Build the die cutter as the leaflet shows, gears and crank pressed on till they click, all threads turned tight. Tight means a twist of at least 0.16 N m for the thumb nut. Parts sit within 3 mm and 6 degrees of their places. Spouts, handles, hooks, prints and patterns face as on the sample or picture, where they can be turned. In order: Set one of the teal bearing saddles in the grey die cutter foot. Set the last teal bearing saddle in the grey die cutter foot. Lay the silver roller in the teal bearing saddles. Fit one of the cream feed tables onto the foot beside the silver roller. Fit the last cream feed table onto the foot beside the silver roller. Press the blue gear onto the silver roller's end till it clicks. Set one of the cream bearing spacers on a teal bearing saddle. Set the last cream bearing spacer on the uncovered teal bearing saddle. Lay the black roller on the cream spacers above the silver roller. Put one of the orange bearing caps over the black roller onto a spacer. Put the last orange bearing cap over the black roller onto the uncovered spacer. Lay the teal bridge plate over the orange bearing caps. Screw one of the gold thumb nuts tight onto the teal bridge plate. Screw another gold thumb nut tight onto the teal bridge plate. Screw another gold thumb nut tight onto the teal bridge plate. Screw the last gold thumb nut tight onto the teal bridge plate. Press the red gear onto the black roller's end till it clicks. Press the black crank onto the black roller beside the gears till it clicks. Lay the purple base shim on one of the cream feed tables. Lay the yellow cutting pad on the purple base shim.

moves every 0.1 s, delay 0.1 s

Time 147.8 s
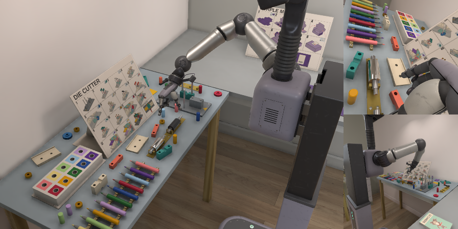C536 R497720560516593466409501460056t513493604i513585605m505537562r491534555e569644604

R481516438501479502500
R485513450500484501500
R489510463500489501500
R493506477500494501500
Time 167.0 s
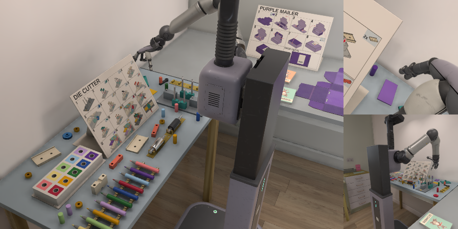C536 R464708632485594470412501547081t512489603i520588605m505589605r492534556e553625626

Re517526516
Re519531517
R500499499e519536518
Re518539517
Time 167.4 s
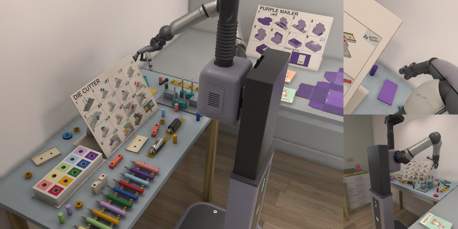C536 R463708632485594470412501547081t512489603i520588605m505589605r492534556e558633631

Re516540515
Re513538512
R501498499t500510502i500495501m500495500e511534509
R503493498t500517502i500488501m500488500
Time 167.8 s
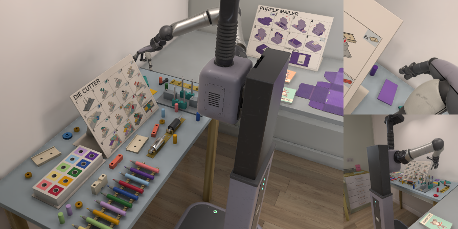C536 R463708632485594470412501547081t512489603i520588605m505589605r492534556e563646636

R507485496t500515501i500490500m500488500
R512475492t500510500i500494499m500488500
R517468489t500509500i500494499m500488500
R521466487t500506500i500490500m500489500
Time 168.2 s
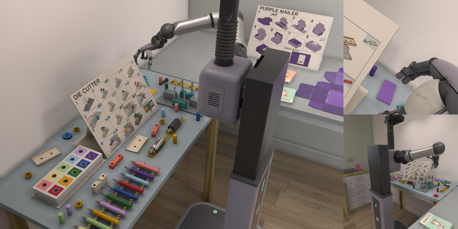C536 R465704631485594470412500547057t512506605i520575606m505576605r492534556e567651637

R522469487t500505500m500495500
R519478488i500496500m500497500
R515488490t500502499i500500499m500498499r500500499
Rt501509499i500497499m500494499r500500498
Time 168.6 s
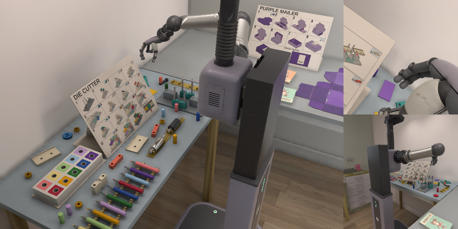C536 R472694627484594470412500547042t512512605i520566606m505567606r492534556e575654636

Rt501500500i500499500m500499500r500499500
Rt500498500m500501500r500500501
R500499499r500500501
hold
